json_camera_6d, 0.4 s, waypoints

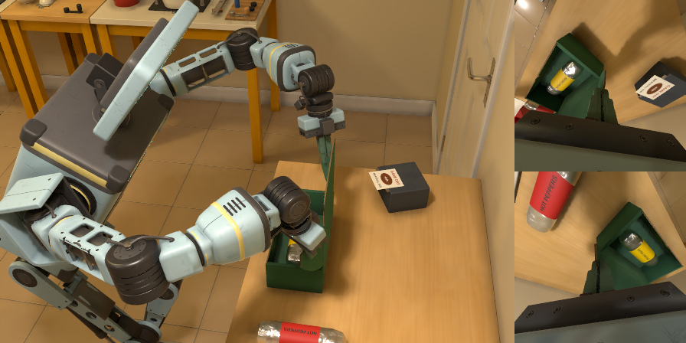R 115 176 1290, 28 59 76, -67 -44 59, 2. L 180 -37 1532, 16 91 37, 93 -26 24, 2. Base. Camera 1132, -5 -77 -63
{"right": {"position": [0.115, 0.176, 1.290], "rotation": [-0.686, 0.675, -0.271, -0.672, -0.445, 0.593], "gripper": 0.002}, "left": {"position": [0.180, -0.037, 1.532], "rotation": [-0.319, -0.306, 0.897, 0.934, -0.265, 0.241], "gripper": 0.002}, "base": [0.000, 0.000, 0.000]}

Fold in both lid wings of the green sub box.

{"right": {"position": [0.105, 0.167, 1.302], "rotation": [-0.879, 0.476, -0.031, -0.345, -0.588, 0.732], "gripper": 0.000}, "left": {"position": [0.165, -0.030, 1.525], "rotation": [-0.632, -0.172, 0.755, 0.730, -0.460, 0.506], "gripper": 0.000}, "base": [-0.001, -0.001, 0.001]}
